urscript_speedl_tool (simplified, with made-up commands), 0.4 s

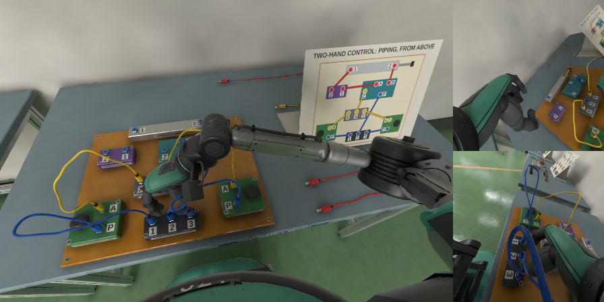R -122 433 149, -1 96 -28, -100 1 8, 31, tips 15 23 124, 24 69 125, 6 69 126, -10 40 66, -21 39 60. L -387 181 240, 25 95 18, -34 26 -91, 25, tips 17 -19 107, 16 -74 107, 6 -44 74, -10 -40 66, -21 -39 60. Base. Head -11 49. Camera 1315, 2 81 58, 100 -2 0

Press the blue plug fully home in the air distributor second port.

right: speedl(in_tool([-0.041, 0.027, -0.044, 0.00, 0.00, 0.00]), a=5)
right: rq_move(177)
right: set_thumb([-0.001, 0.003, 0.003])
right: set_index([0.000, 0.000, 0.000])
right: set_middle([0.000, 0.000, 0.000])
right: set_ring([0.000, 0.000, 0.000])
right: set_little([0.000, 0.000, 0.000])
left: speedl(in_tool([0.000, 0.000, 0.000, 0.00, 0.00, 0.00]), a=5)
left: rq_move(189)
left: set_thumb([0.000, 0.000, 0.000])
left: set_index([0.000, 0.000, 0.000])
left: set_middle([0.000, 0.000, 0.000])
left: set_ring([0.000, 0.000, 0.000])
left: set_little([0.000, 0.000, 0.000])
set_base([0.000, 0.000, 0.000])
set_head([0.00, 0.00])
